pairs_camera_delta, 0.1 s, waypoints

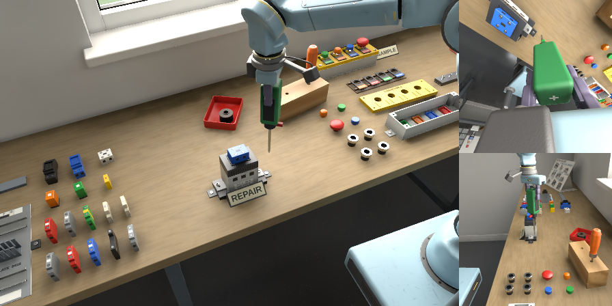R 86 -119 787, 8 70 71, 30 -69 66, 41. Base. Camera 727, -6 -70 -71

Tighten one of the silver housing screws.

position x=-9 y=+23 z=-15 rotation rx=+0.3 ry=+3.8 rz=+4.0 grip=-9 | base forward=+0 left=+1 turn_left=+0.0
